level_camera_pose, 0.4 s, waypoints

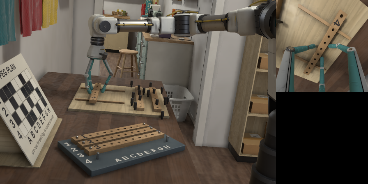R -156 415 1448, 0 100 0, -100 0 -3, 54, tips 0 -34 199, 29 17 200, -29 17 199. Base. Camera 453, 2 27 96, 100 -9 0
R461604612500600500400500497054t500500500i500500500m500500500 B500500500

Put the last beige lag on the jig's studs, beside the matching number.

R461605612500600500400500497054t500500501i499499500m501500500
